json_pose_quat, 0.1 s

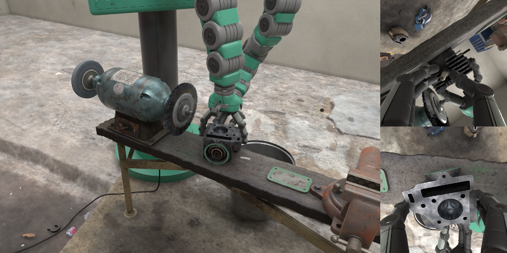R 652 47 511, 2 2 -100, -67 -75 -2, 121, tips 0 -71 146, 12 66 147, -12 69 147. L 571 94 478, 81 -53 -26, 57 57 60, 21, tips 0 20 146, 12 -16 146, -12 -19 146. Camera 1404 -304 1059, -81 26 -53, 31 95 0
{"right": {"position": [0.652, 0.047, 0.511], "rotation": [0.011, -0.934, 0.356, -0.005], "gripper": 0.121, "thumb": [0.000, -0.071, 0.146], "index": [0.012, 0.066, 0.147], "middle": [-0.012, 0.069, 0.147]}, "left": {"position": [0.571, 0.094, 0.478], "rotation": [0.609, 0.465, 0.642, 0.025], "gripper": 0.021, "thumb": [0.000, 0.020, 0.146], "index": [0.012, -0.016, 0.146], "middle": [-0.012, -0.019, 0.146]}}

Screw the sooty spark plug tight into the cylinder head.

{"right": {"position": [0.651, 0.047, 0.513], "rotation": [0.013, -0.934, 0.356, -0.006], "gripper": 0.106, "thumb": [0.000, -0.043, 0.151], "index": [0.012, 0.044, 0.150], "middle": [-0.012, 0.047, 0.151]}, "left": {"position": [0.569, 0.093, 0.477], "rotation": [0.600, 0.322, 0.726, -0.100], "index": [0.012, -0.018, 0.146]}}
